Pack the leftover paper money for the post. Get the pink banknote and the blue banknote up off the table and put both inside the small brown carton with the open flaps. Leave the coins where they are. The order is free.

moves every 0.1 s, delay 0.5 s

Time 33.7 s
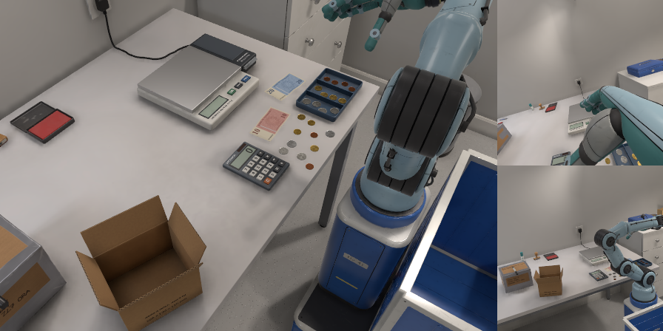C550 R554626454431561461445490583114t518487647i525624648m505625649r485625645l467623622e560601359

hold
Rm500498500
Ri497500500m500477498r500488501l500497501
Ri495500500m500448482r500451492l502474508
Ri494500499m502436454r502430465l507437495
Rm503454449r503441437l509428462
Rm502480464r503473445l506454446
Rr501495470l501487457
Rm500499492l499502481
Ri499501500r500500498l501501493
R499502502502499500500t500503501i499498500r500500499
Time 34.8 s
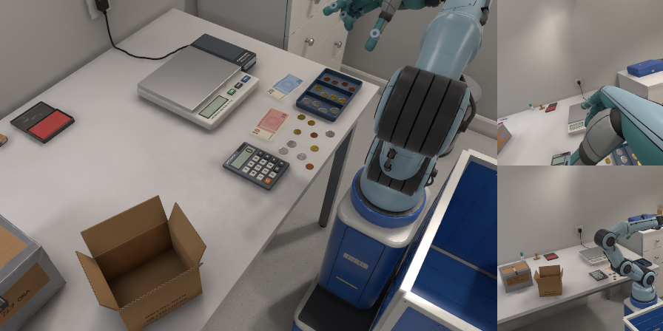C550 R554626454431561461445490583083t518487647i519620649m506556607r487553609l473559617e560601359

R497504506506497500500t500507501i500494500l501500498
R494508511512495500500t500510501i500491500
R492512515517492501500t500511500i500490499
R490515518521490501500t500510500i500490500
R489516519523489500500t500510500i500496500
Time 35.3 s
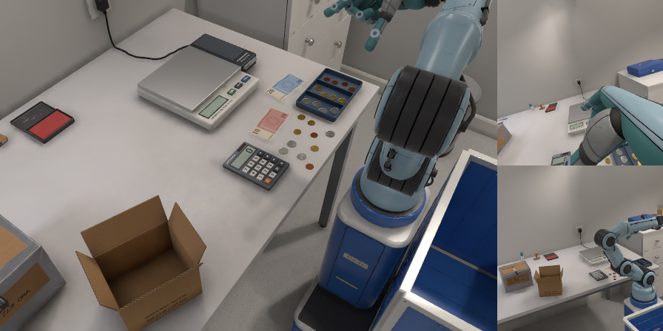C550 R554626454431561462445489583080t518488647i518619649m507552589r488548579l475546572e560601359

R489517520523489500500t500505500i500496500
R489517520523489499500t500504500i500497500
R489518521522488499500t500504500
R489518521523488499500t500503500i500497500m500500499
R489518521522487498500t500510500i500490500m500500497r500500497l500501498
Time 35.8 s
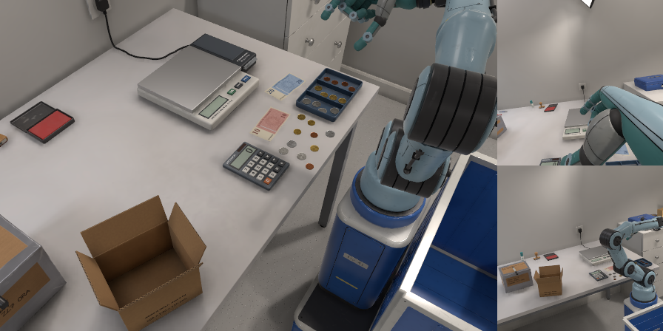C550 R551631461435569468436472571056t518504648i518604649m507552589r488548579l475546571e573598358

R489519520522487498500t500501500i499500500m500500499r500501500l501500500
R488520521522486497500i500503500m500500501r500500501l500500501
R488520520521486497500
R488520521521486496500
R489521521520485496500
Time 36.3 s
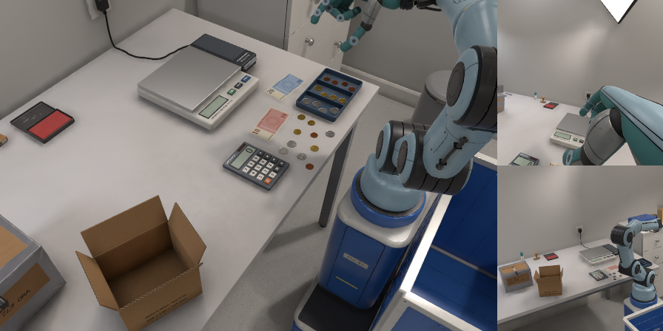C550 R547638469441578480425455548046t518511648i518598649m507552588r488548578l475547570e587593364

R489521521520485495500
R489522521520484495500
R488522520519484494500
R488523521519484494500
R488524521518484493500
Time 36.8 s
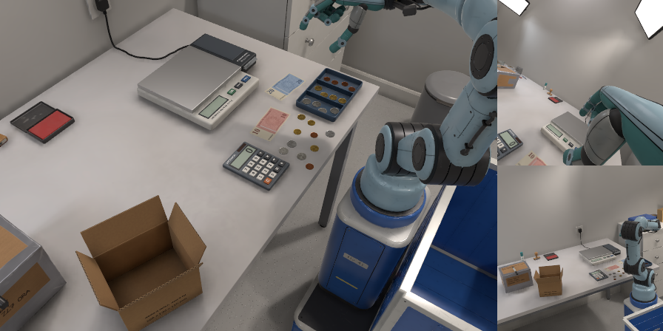C550 R542647479449586494415450514048t518510648i518601649m507552589r488548579l474547571e597588376

R488524521518484493500
R488525521517483493500
R488526521517483492500
R488527521516483491500
R488528521516483491500
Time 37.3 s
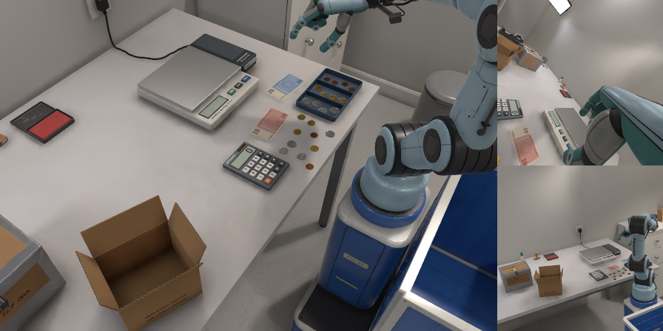C550 R539656487456589505411457485048t518510648i518601649m507552589r488548579l474547571e602584391

R488529521516482491500
R488530522515482490500
R488531522515482489500
R488532522514482489500
R489530520512483490500
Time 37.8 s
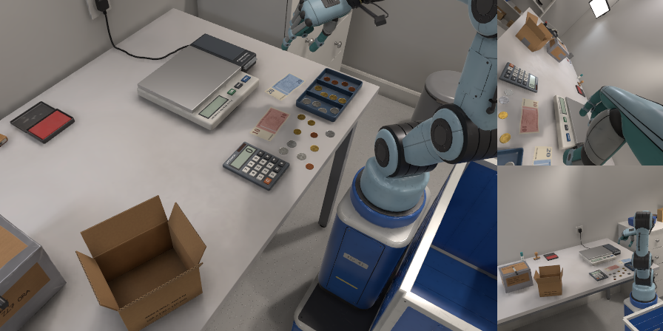C550 R534668497465592518415476453048t518510648i518601649m507552589r488548579l474547571e603582406

R491525516510486491500
R494518511507491494500
R497510506504495497500
hold
hold
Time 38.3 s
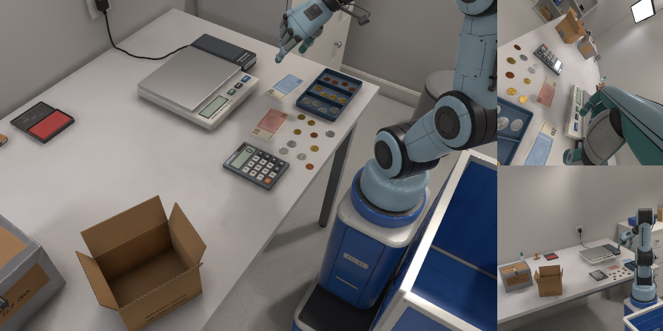C550 R530679506472592527426497432048t518510648i518601649m507552589r488548579l474547571e600581421

hold
R500506502496500496500
R499513504492499493500
R499522506488499489500
R499528507485499486500
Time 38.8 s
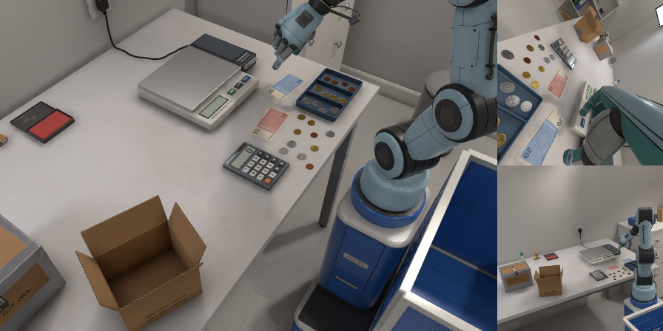C550 R528684509474592530432505426048t518510648i518601649m507552589r488548579l474547571e598582426

R499533507483499485500
R499536507483499485500
R499536506486499488500
R499534504490499491500
R500529502494500494500
R500524501497500497500
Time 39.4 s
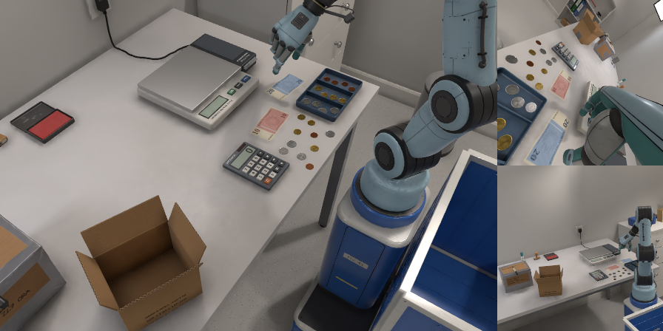C550 R529691510486597517434503425048t518510648i518601649m507552589r488548579l474547571e592582441

R500518500
R500513500
R500508500
hold
R500503500
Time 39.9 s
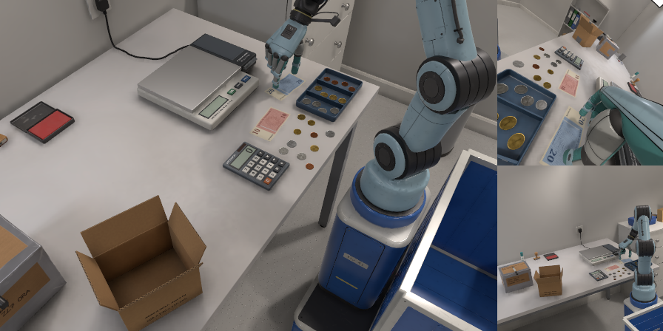C550 R529705511500600500435500424048t518510648i518601649m507552589r488548579l474547571e584587456

hold
Rt499500500
hold
Rt499504500i499497500
Rt500505500i500495500
hold
Rt500505500
Rt500505500i500495500
hold
Rt500505500i500495500
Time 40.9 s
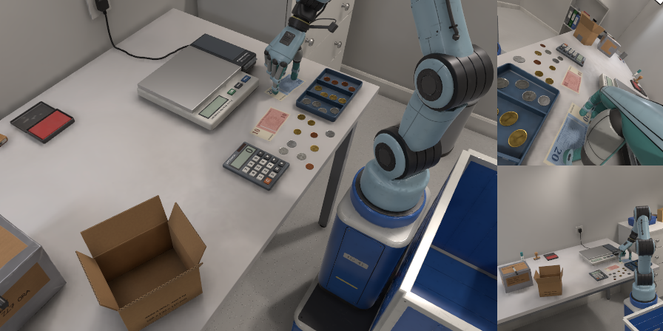C550 R529708511500600500435500424047t518511648i518601649m507552589r488548579l474547571e583588458

Ri500495500
Rt500504500
Rt500504500i500495500
Rt500504500
Rt500504500i500495500
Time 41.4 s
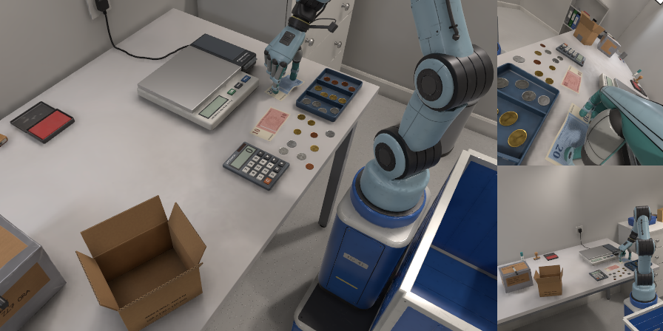C550 R529708511500600500435500424043t518515648i518599649m507552589r488548579l474547571e583588458

Rt500504500
Rt500504500i500495500
Rt500504500i501495500
R500502499t500504500i501495500
Ri501495500
Rt500504500i500495500
Rt500504500i500495500
R501501500t500504500i500495500
Rt500505500i500494500
Rt501505500
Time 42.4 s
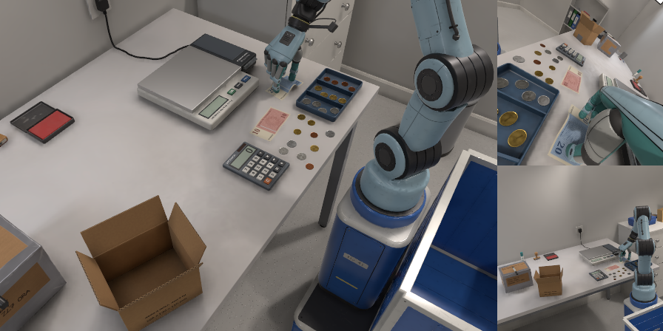C550 R529708511500600500435500424034t517521648i518593649m507552589r488548579l474547571e583588458

Rt500505500i500494500
R500501499t500505500i500494500
Rt500505500i500493500
Rt500505500i500493500
R500501500t500506499i500492499
Rt500506499i500492499
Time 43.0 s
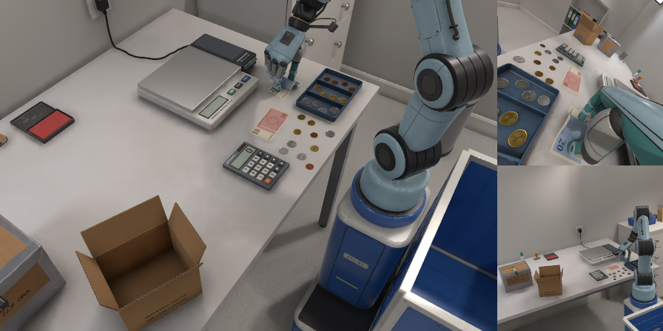C550 R529708511500600500435500424026t517526648i518588650m507552589r488548579l474547571e583588458

Ri501492500
Rt500503500
Rt501503501i501494500
Ri501491499
Rt500504500
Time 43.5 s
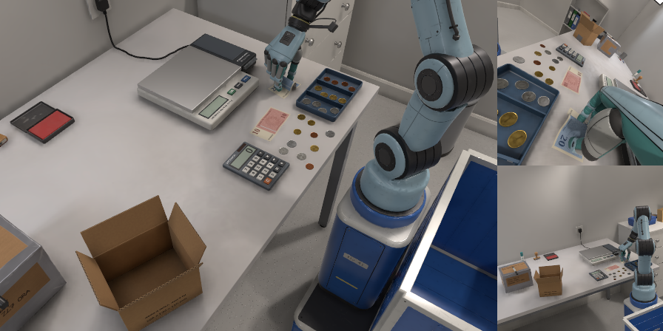C550 R529708511500600500435500424014t517534648i518580649m507552588r488548579l474547571e583588458

Rt500506500i501493500
Rt500506500i500495500
Rt500506500i500494500
Rt500506499i501493499
Rt500506499i501493499
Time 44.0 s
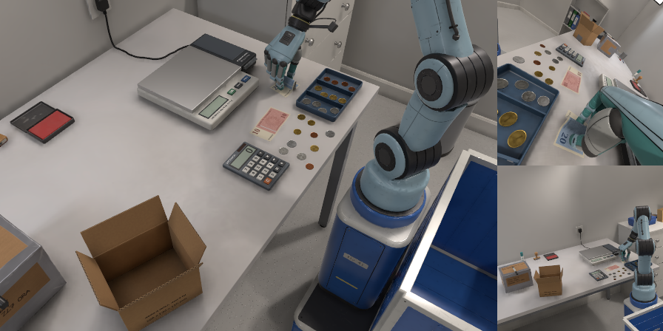C550 R529708511500600500435500424005t518538648i519570649m507552589r488548579l474547571e583588458

Rt500506500i501494499
Ri501494499
Rt500505498i501494498
Rt502521492i504478491m500500497r500500497l501500497
Rt504533485i507465483m500500496r500500496
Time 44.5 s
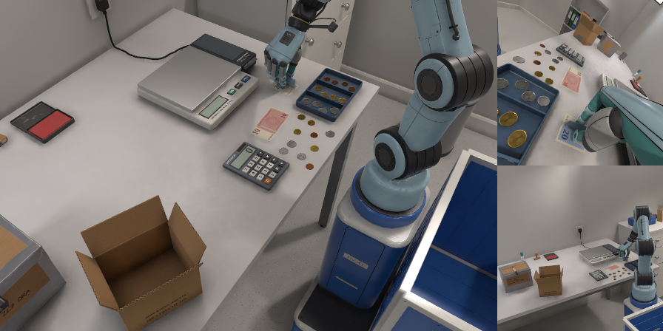C550 R529708511500600500435500424000t518546648i520563650m507552589r488548579l474547571e583588458

Rt504539481i508460479l501501497
Rm500500496r500500496l501501497
Rm500500496l501501497
Rr500500497l500500497
Rm500500496r500501497l500500497
